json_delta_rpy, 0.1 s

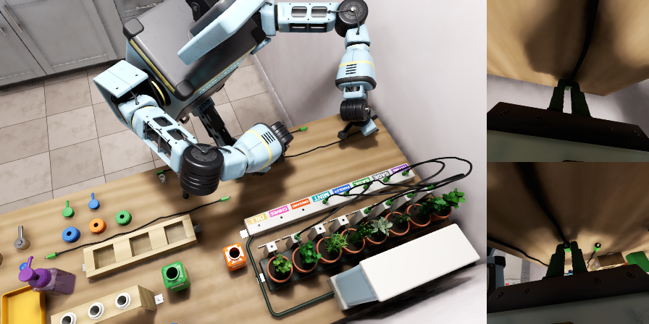R 365 -129 885, -28 -58 -77, 90 -43 0, 13. L 593 353 883, 28 57 -77, -89 45 1, 13. Base. Camera 684 -471 1833, -31 36 -88, 73 68 2

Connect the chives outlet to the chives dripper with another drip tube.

{"right": {"position": {"x": 0.4, "y": -2.5, "z": 14.0}, "rotation": {"roll": 3.4, "pitch": -1.8, "yaw": 0.0}, "grip": 0.00}, "left": {"position": {"x": 0.8, "y": -4.5, "z": 13.8}, "rotation": {"roll": -3.4, "pitch": 1.4, "yaw": -0.2}, "grip": 0.00}}
